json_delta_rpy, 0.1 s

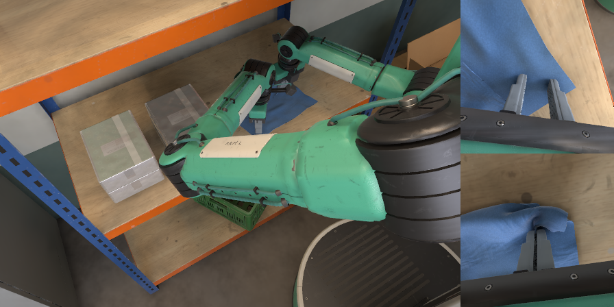R 678 -35 617, 20 -1 -98, 3 -100 2, 2. L 580 118 612, 0 -1 -100, -79 61 0, 30. Camera 5 480 1412, 54 -23 -81, -49 -87 -7

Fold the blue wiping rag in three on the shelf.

{"right": {"position": {"x": 0.7, "y": -0.5, "z": 3.0}, "grip": 0.00}}
